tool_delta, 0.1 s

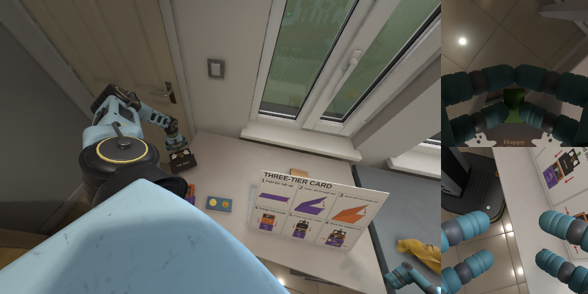R 409 511 -56, -54 78 31, 50 0 87, 34, tips 19 -25 109, 19 25 109, -19 25 110, -19 -25 110. L -262 709 555, -4 99 11, 92 0 40, 0, tips 19 7 108, 19 -7 108, -19 -12 110, -19 12 110. Base. Head 46 52. Camera 745, 0 79 62, 100 0 0

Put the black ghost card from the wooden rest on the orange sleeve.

R500500500500500500499t500500500i500500500m500500501r500500500 L476509498498500519500t500499499i500501499m500505497r500495497 B500500500
